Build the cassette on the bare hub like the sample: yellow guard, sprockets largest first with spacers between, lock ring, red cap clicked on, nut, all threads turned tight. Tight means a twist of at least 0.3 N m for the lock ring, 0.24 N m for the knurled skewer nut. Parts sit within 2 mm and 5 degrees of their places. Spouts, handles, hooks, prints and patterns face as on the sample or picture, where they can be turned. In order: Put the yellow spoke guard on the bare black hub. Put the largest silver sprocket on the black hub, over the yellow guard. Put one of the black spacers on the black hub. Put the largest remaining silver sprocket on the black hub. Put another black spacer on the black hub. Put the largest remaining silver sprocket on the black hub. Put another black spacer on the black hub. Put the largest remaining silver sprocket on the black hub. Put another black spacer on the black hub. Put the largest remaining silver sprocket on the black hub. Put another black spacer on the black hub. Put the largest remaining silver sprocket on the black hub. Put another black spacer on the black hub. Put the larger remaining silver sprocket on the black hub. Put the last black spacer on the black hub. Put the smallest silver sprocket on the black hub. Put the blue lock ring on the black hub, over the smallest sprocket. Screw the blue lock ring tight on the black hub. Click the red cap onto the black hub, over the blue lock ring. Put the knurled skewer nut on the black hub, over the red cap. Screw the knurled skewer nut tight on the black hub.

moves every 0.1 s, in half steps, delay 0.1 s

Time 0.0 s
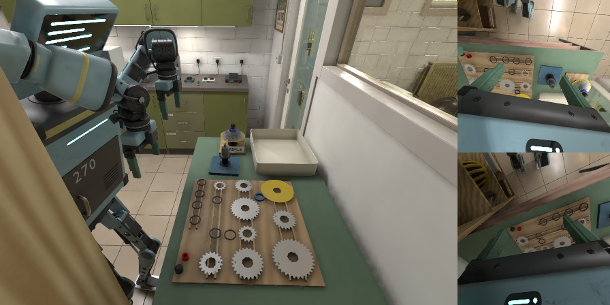C533 R437602386500600500518500598110e394510333 L445583447500600500518500598110e415530518

hold
B499501498
B498504494
B496508487
B494513480
B492517474
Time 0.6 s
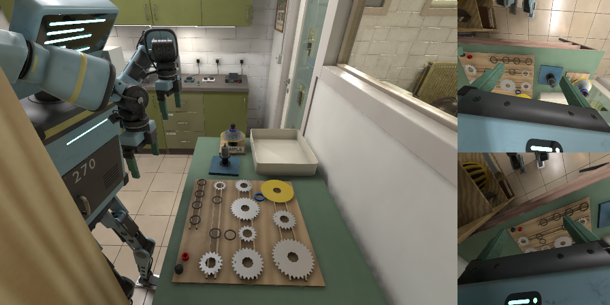C533 R436602386500600500521500598110e391510336 L445583447500600500521500598110e418530520

B491521469
B489525463
B488528458
B486531453
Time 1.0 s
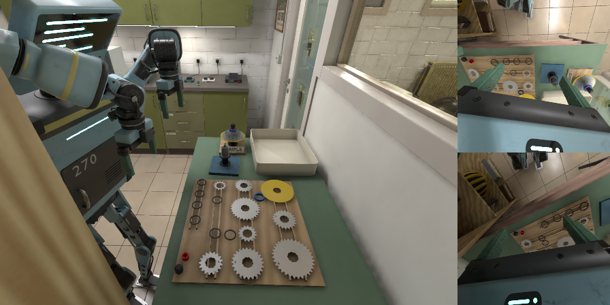C533 R432602389500600500531500595110e381510344 L447583449500600500531500595110e428530524

B485533449
B485535447
B485537444
B484539442
